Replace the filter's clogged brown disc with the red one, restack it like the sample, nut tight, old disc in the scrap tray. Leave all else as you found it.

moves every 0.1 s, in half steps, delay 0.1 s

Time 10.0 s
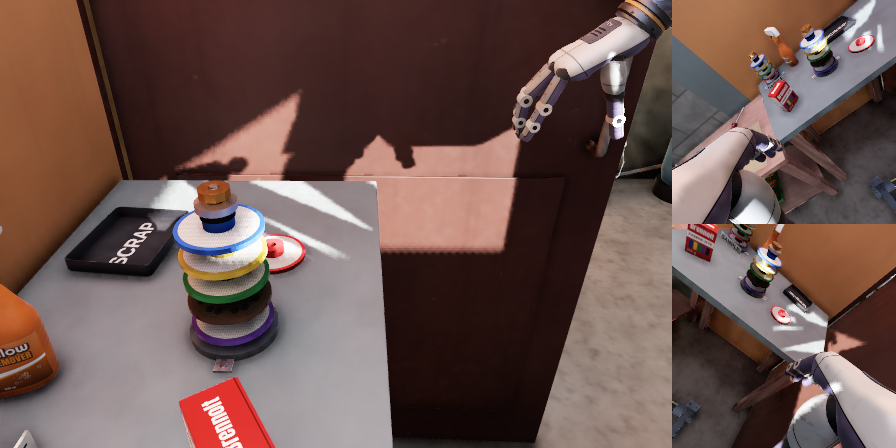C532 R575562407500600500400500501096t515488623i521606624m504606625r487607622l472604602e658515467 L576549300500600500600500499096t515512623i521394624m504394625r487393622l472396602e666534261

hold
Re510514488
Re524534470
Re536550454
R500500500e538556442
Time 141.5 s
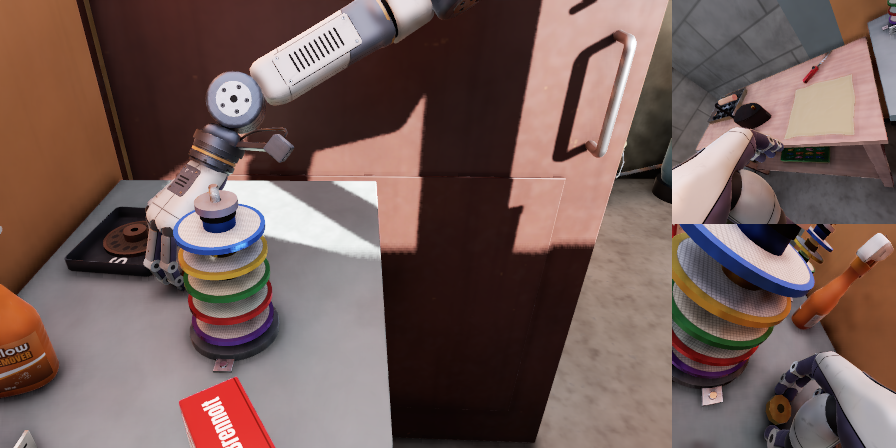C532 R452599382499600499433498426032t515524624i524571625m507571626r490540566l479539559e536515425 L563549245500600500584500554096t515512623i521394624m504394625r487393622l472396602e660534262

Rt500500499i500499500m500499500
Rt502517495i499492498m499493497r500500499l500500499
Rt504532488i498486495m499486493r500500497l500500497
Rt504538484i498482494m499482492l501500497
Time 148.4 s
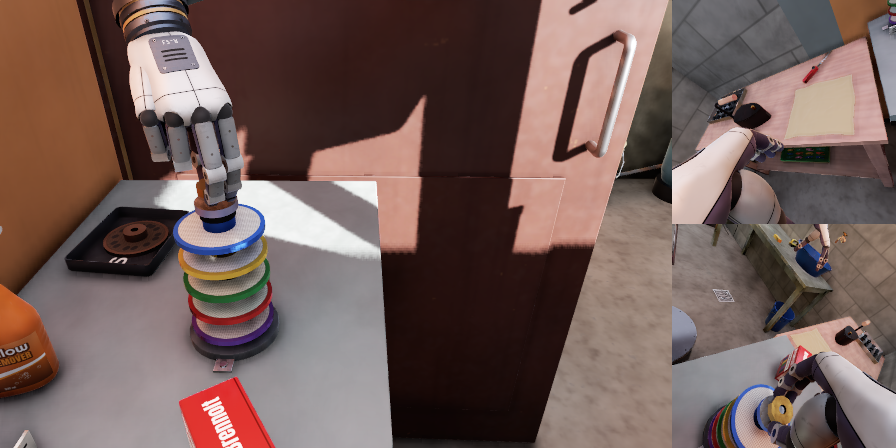C532 R470556359501600498544498410024t513528624i524565625m506567625r489543556l478542551e522501421 L563549245500600500584500554096t515512623i521394624m504394625r487393622l472396602e660534262

R502502500500564500500t501506499i500498499m500497499
R500502500500542500500t500499500i500501500m500501500
R500502500498522500500t501496500i500503500m500503500
Rt501495500i500505500m500505500
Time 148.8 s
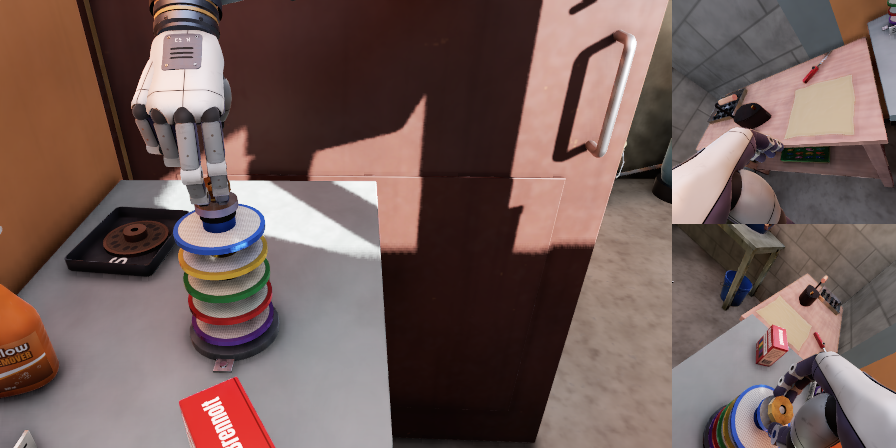C532 R470556359501600498507498400026t513526624i524566625m506568625r489543556l478542551e529502432 L564549245500600500584500554096t515512623i521394624m504394625r487393622l472396602e660534262

Rt502490500i500511500m500510500r500499504l501498502
Rt501492500i500509500m500507500l501497503
Rr500498507l500499504
Rl500499503
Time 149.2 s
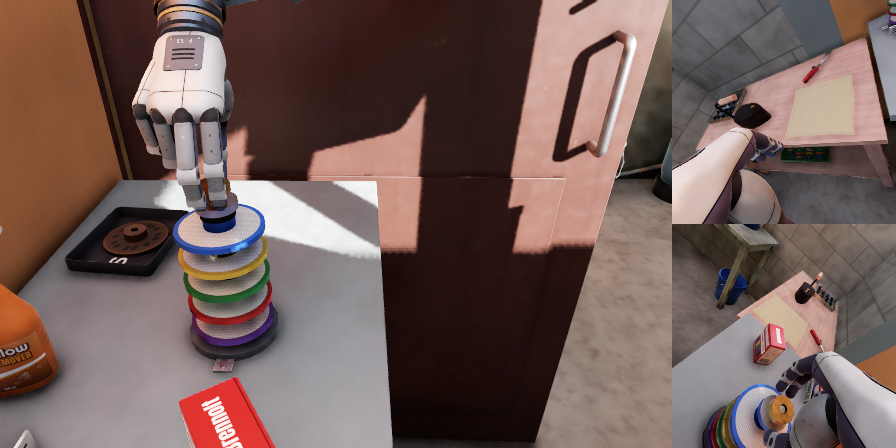C532 R470556359500600497505497400045t514517624i524577625m506577625r490542559l479539553e530502433 L563549245500600500584500554096t515512623i521394624m504394625r487393622l472396602e660534262

R500500492510500500500r500500504
R502502480524500500500r500500502l501500502
R510504468534498502500r500500502l501500502
R526510468540500502500r500500502
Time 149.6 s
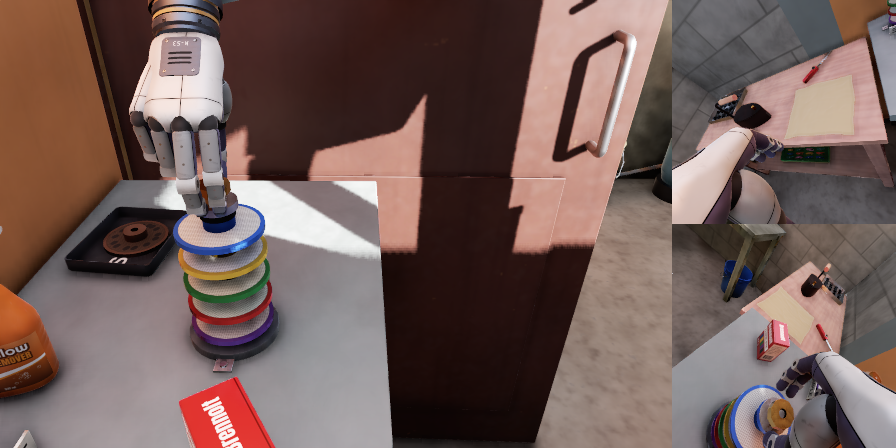C532 R470556358500600504505504400046t514516624i524577625m506577625r490541564l478539556e528502431 L564549246500600500584500554096t515512623i521394624m504394625r487393622l472396602e660534262

R532508464534500502500l500500502
R522504456520500502500t501504500r500500501
R500502454508500502500l500500502
R476502460502500500500t500506500
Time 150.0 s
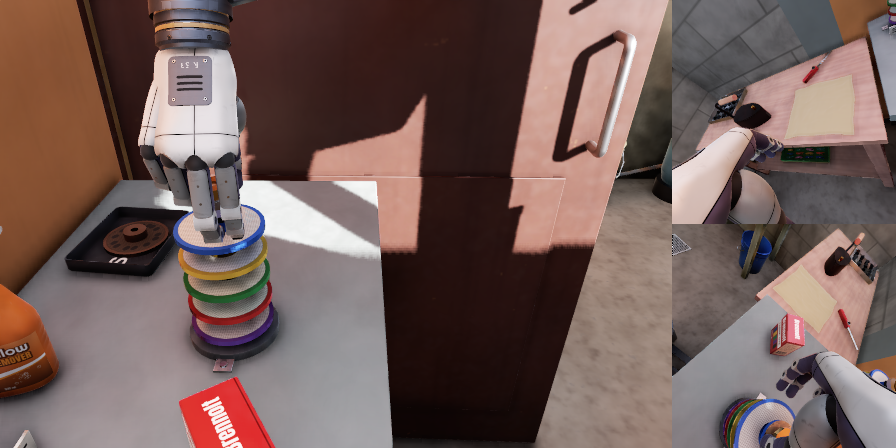C532 R475558351498596527505527404050t517513624i524577625m506577625r490541566l478539559e524502424 L564549246500600500584500554096t515512623i521394624m504394625r487393622l472396602e660534262

R458500478t498506500
R450500502t495504500
R458502526t493500500
R478502544t494496500
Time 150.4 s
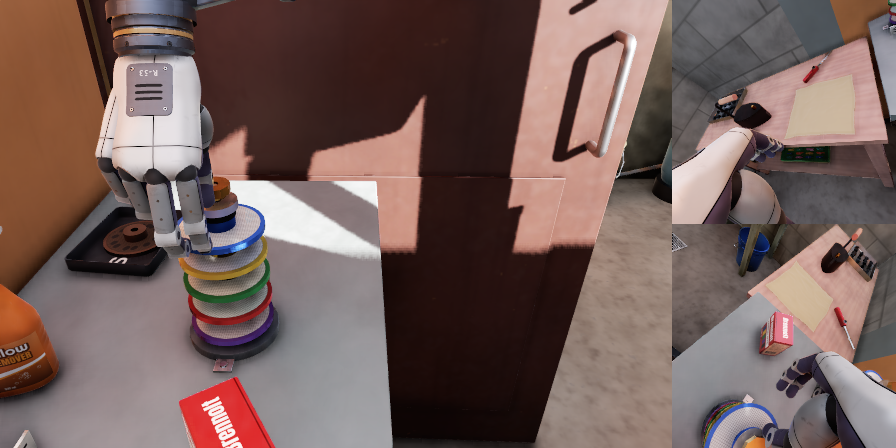C532 R468558347499596528505528404039t517524624i524577625m506577625r490541566l478539560e521503416 L564549245500600500584500555096t515512623i521394624m504394625r487393622l472396602e660534262

R502502550t496492501i500500501
R526502546t500490501
R542502526t503491501
R548500500t506495501e514496532
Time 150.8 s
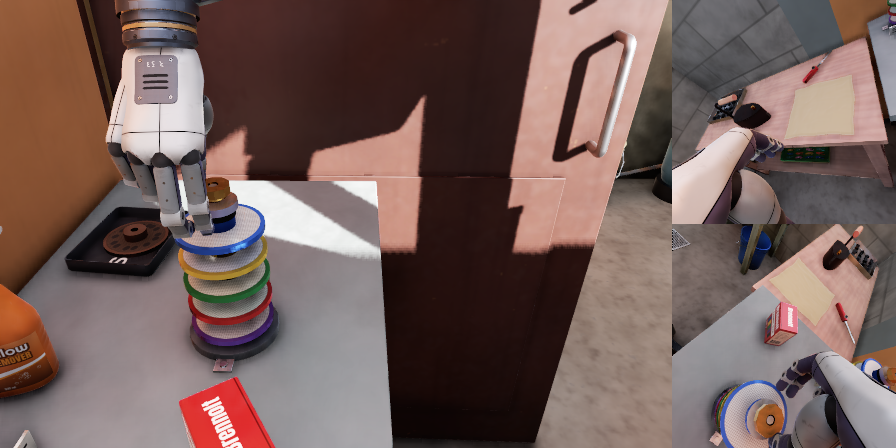C532 R467558355498596528505528404044t508518624i524578626m506577625r490541566l478539560e522502421 L563549245500600500584500554096t515512623i521394624m504394625r487393622l472396602e660534262

R538500476t507499501
R522500458
R498500454t504503500
R474500460t501505499
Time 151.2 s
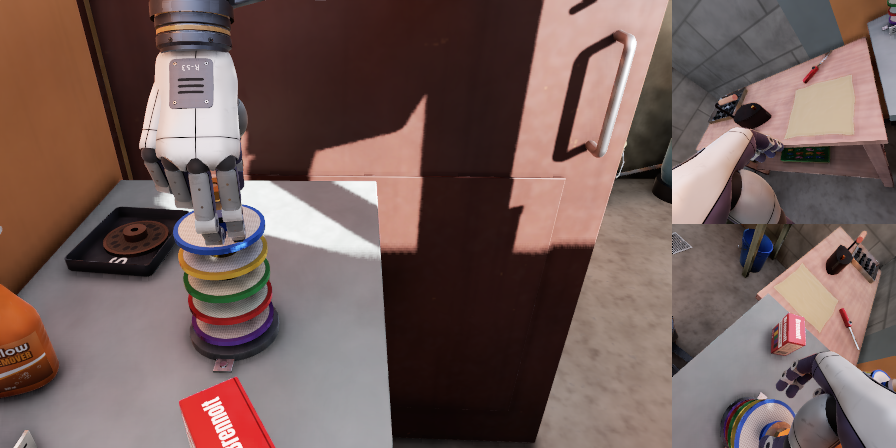C532 R475558350498596527505527404051t517512625i524578626m506577625r490541566l478539560e524502423 L564549245500600500584500554096t515512623i521394624m504394625r487393622l472396602e660534262

R458502482t499505499
R452502504t494504499
R458502528t492500500
R474502546t493496500
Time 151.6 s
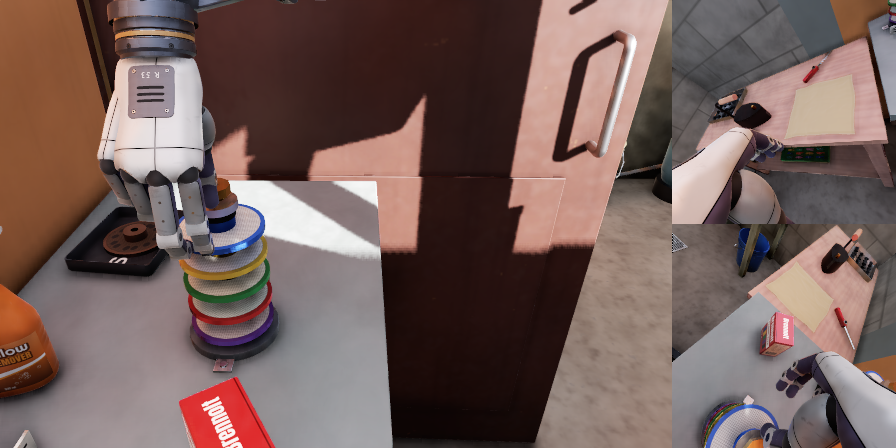C532 R468558347499596527505527404040t519523623i524578626m506577625r490541566l478539560e520503416 L564549245500600500584500555096t515512623i521394624m504394625r487393622l472396602e660534262

R498502554t495491501
R526502548t498489501
R544502526t502490501
R550500500t505495501
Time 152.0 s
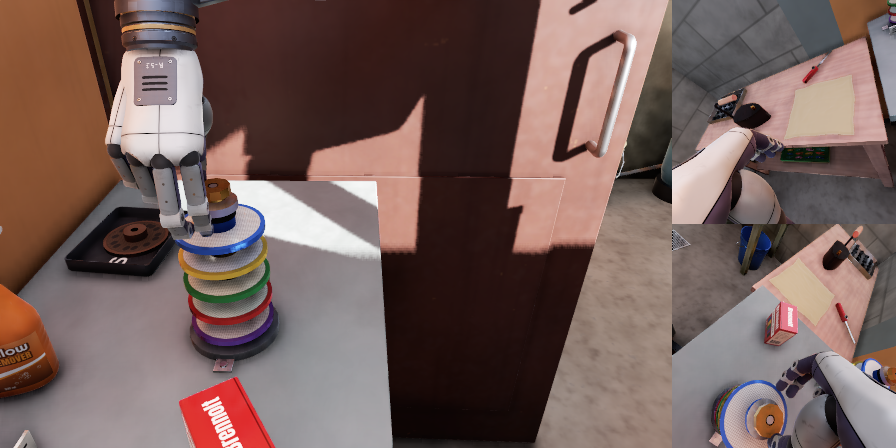C532 R468558356499596527505527404047t509515624i524578626m506577625r490541566l478539560e522501421 L563549246500600500584500554096t515512623i521394624m504394625r487393622l472396602e660534262

R540500476t506499501
R520500460t504501501
R496502456t503503500
R472500462t501504500
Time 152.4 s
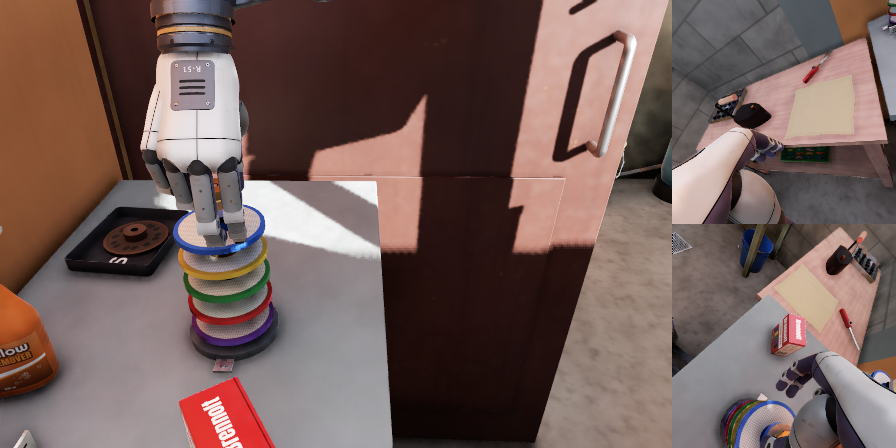C532 R475558352498596527505527404051t515511625i524578626m506577625r490541566l478539560e524502423 L564549245500600500584500554096t515512623i521394624m504394625r487393622l472396602e660534262

R458500482t498505500
R450500504t494504500
R456502528t492500500
R474504546t493495500
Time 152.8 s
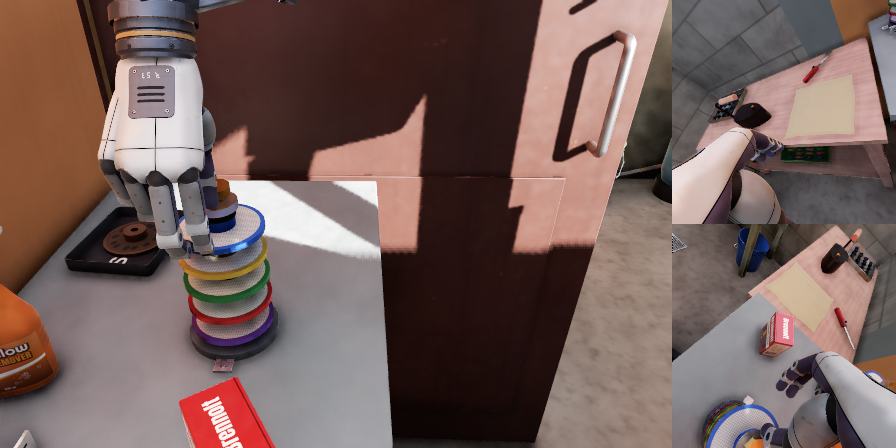C532 R469558346499596527505527404041t520521624i524578626m506577625r490541566l478539560e521503416 L564549245500600500584500555096t515512623i521394624m504394625r487393622l472396602e660534262

R498504554t495491500
R526502548t499489501
R534500532t502491501
Rt505495500
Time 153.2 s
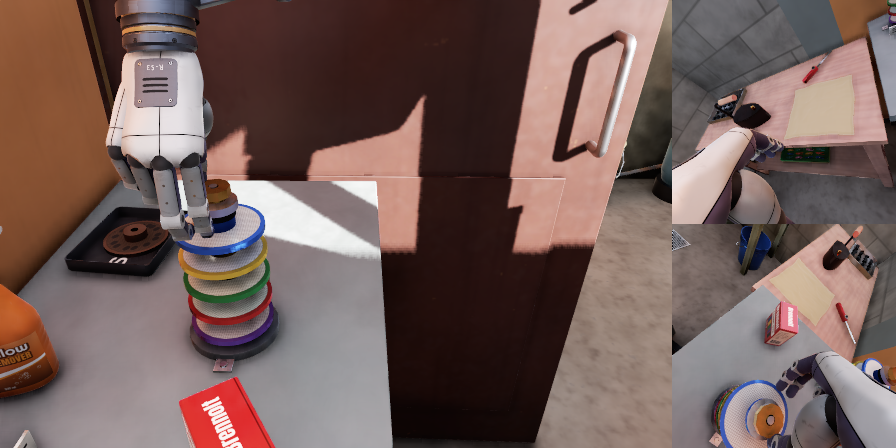C532 R468558356499596527505527404048t509515624i524578626m506577625r490541566l478539560e522501421 L563549246500600500584500554096t515512623i521394624m504394625r487393622l472396602e660534262

Rt504499500
Rt503502500
Rt501504500
hold
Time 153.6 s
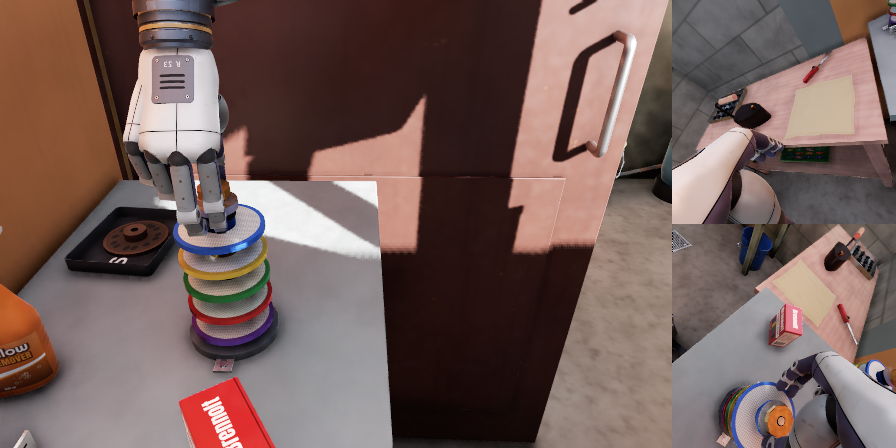C532 R470558356499596527505527404049t515513624i524578626m506577625r490541566l478539560e523501424 L564549245500600500584500554096t515512623i521394624m504394625r487393622l472396602e660534262

R502500502t500503500
R512500496t500503500
R528500486
R530500472
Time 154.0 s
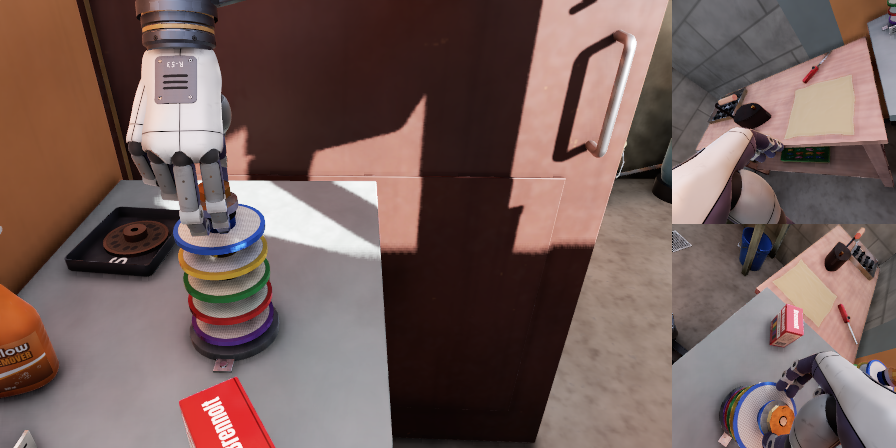C532 R471558356499596527505527404048t514515625i524578626m506577625r490541566l478539560e523501424 L564549245500600500584500554096t515512623i521394624m504394625r487393622l472396602e660534262

R520500458t502504500
R500500452
R476500458t500505499
R458500476t498505499
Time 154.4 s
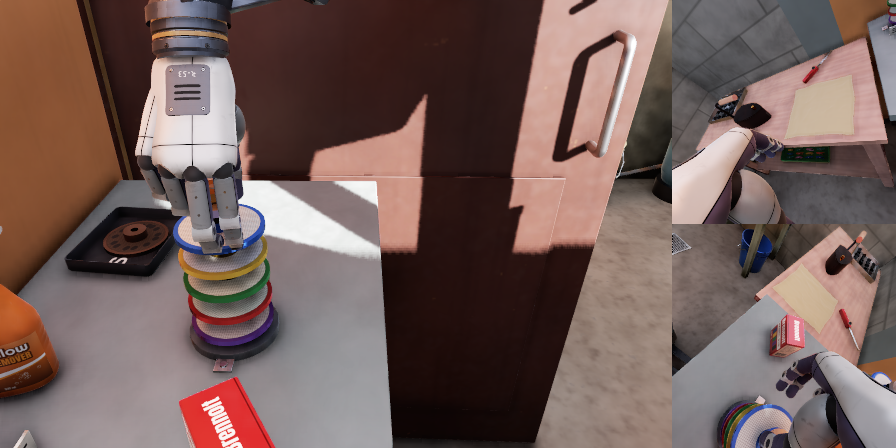C532 R474559349499596527505527404047t518516625i524578626m506577625r490541566l478539560e523503421 L564549246500600500584500554096t515512623i521394624m504394625r487393622l472396602e660534262

R450500502t495503499
R458500526t494499500
R476500544496500500500t494496500
R500498552488500500500t496492501
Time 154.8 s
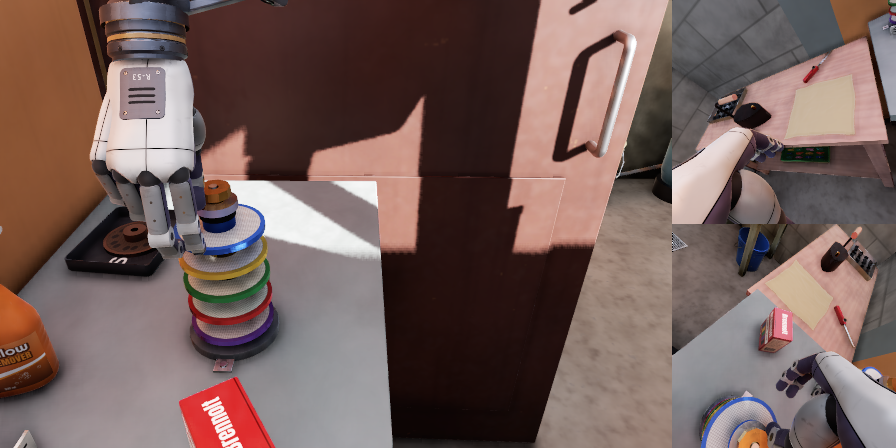C532 R466559349499596527505527404038t514525623i524578626m506577625r490541566l478539560e520503415 L563549245500600500584500555096t515512623i521394624m504394625r487393622l472396602e660534262

R526494550474500498500t500490501
R534490542464500498500t504499501i500498499m500499500
R522488536460500498500t507509500i500495499m500497499r500500499l501500499
R506488526468500500500t506519498i499492499m500493499r500500497l501500497e526494546
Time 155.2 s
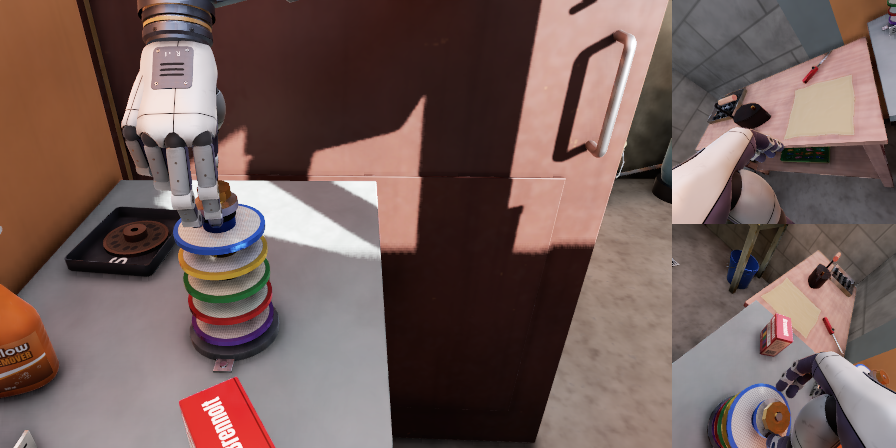C532 R469558356500599512505512401046t510516624i524577626m506577625r490541566l478539560e526502427 L563549245500600500584500554096t515512623i521394624m504394625r487393622l472396602e660534262

R498494514t504524494i499489498m500490497
Rt501494501i500501501m500500501r500500501l500500501
Rt500488502l500500502
Rt499486502i501506501m500504502
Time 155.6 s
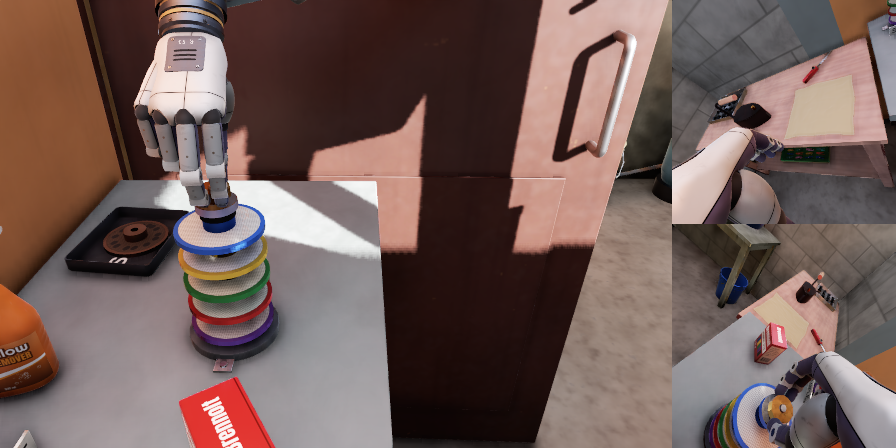C532 R470556360500600498505498400026t516529623i523569624m506571624r490540564l479539557e529501434 L563549246500600500584500554096t515512623i521394624m504394625r487393622l472396602e660534262

Rt499493501r500500501
Rt500499500i500501500
R500500500500486500500t500502500
R500500500500462500500
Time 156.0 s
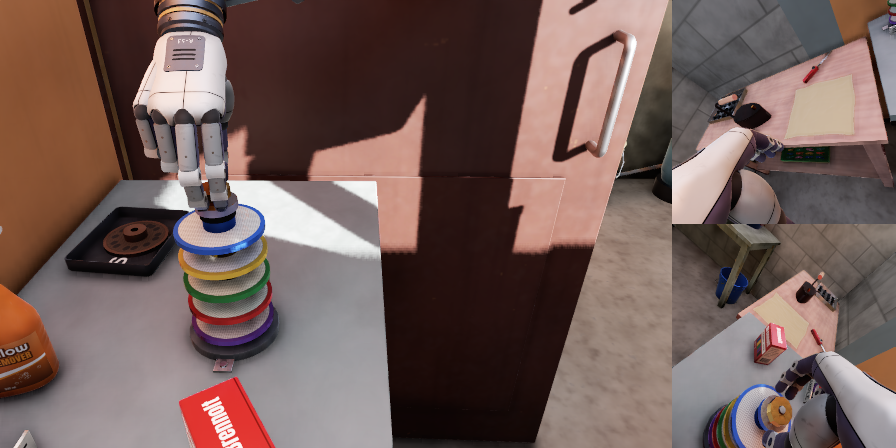C532 R470556359500600498505498400043t515517625i524575625m506575626r490540566l479539559e529501433 L564549245500600500584500554096t515512623i521394624m504394625r487393622l472396602e660534262

R498500498500436500500
R498502498500416500500
R498500498500404498500
R500500498502398498500
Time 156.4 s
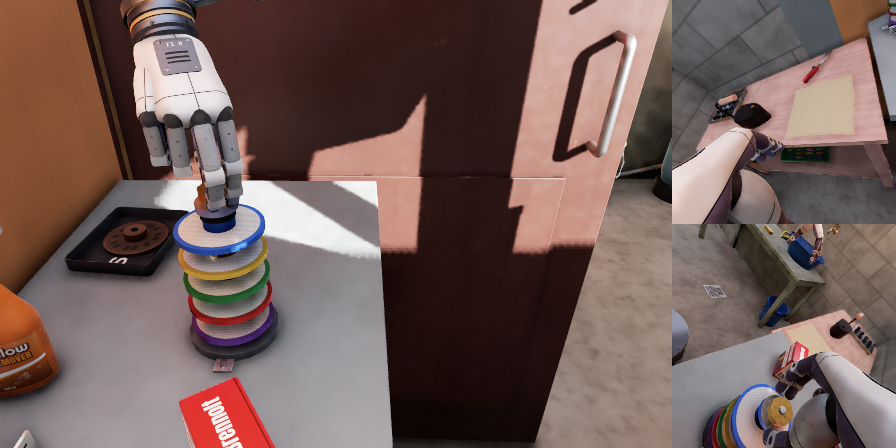C532 R470556359501600498551498414041t515519625i524575626m506575626r490540566l479539559e523502424 L563549245500600500584500554096t515512623i521394624m504394625r487393622l472396602e660534262

R500498498502398500500
R500500500502400500500
R500498500500416500500t500513500i500487500m500487500
R500500500502440500500t501513498i499494499m500494499r500500499
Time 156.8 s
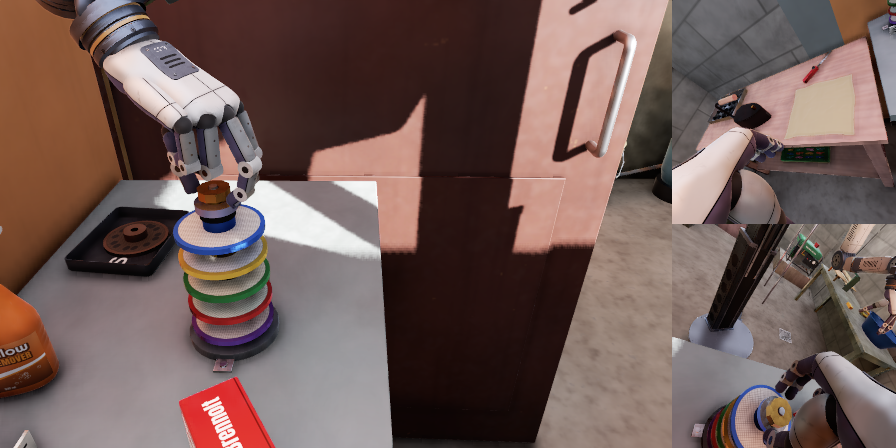C532 R470556359502600499592498460041t515519625i524575626m506575626r490540566l479539559e514497404 L563549245500600500584500554096t515512623i521394624m504394625r487393622l472396602e660534262

R500500502502466500500t500505499i500496499m500496499r500499500
Rt500507498i500496499m500497499
Rt501524493i499487497m499487496r500500498l500500498
Rt504540483i497479493m499480492r500500497l501500497
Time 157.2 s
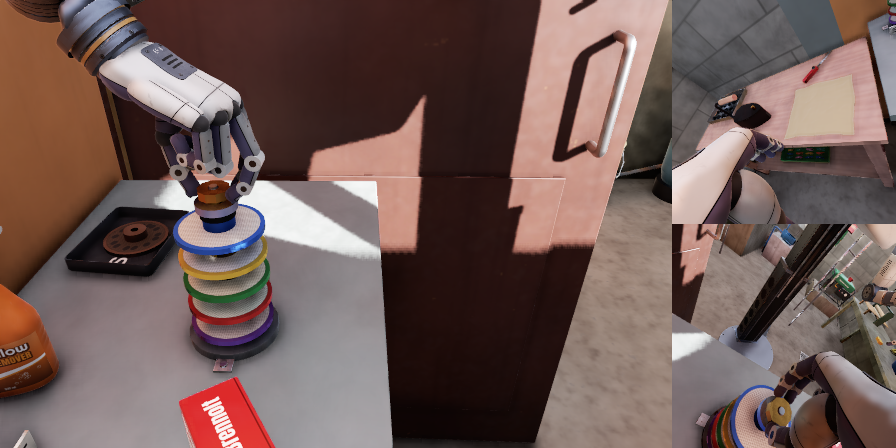C532 R470556359503600500599497488027t515525624i524566625m506567625r490540566l479539559e512495397 L563549245500600500584500554096t515512623i521394624m504394625r487393622l472396602e660534262

Rt505544479i497479492m499479490
R502500498500504500500t504537485i498484495m500483493r500500497l501501497
R502500498500528500500t504537484r500500497
R502500500500556500500t504539483i497482494m500481492l501501498
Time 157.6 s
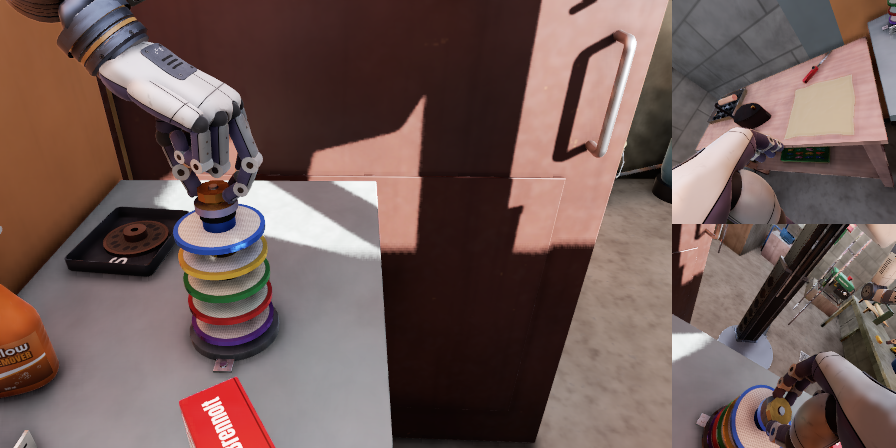C532 R470556359503600500599497486023t515527624i525564625m506566625r490540562l479540556e512495397 L563549245500600500584500554096t515512623i521394624m504394625r487393622l472396602e660534262

R502502500500584500500t504539482i496482493r500500497l500500498e527522574
R502502500500602500500t504536484i496484494m499483492l500500498
R502500502500612500500t504533487i497485495m500484494r500501497l500500498
R502500502498612500500t503531488i497486495m500485494l500501498
